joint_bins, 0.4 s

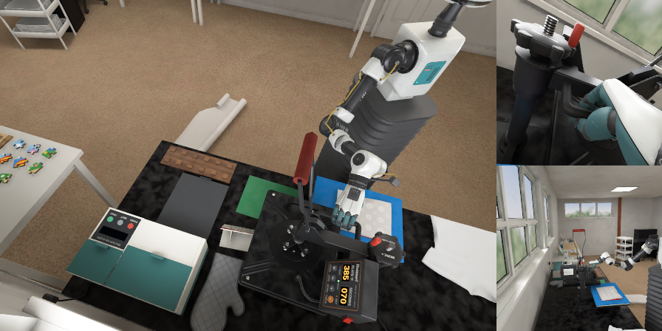R joints 19 36 98 3 -68 52, 556 -499 291, 38 -8 -92, 66 -68 33, 0, tips 14 47 121, 20 55 126, 5 51 125, -12 58 120, -28 74 109. Torso joints 426. Base. Camera 802 -939 1124, -54 15 -83, 20 98 4

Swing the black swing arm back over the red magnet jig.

143 79 128 56 91 162 0 127 128 128 128 128 128 128 128 128 128 127 128 128 128 128 128 128 128 128
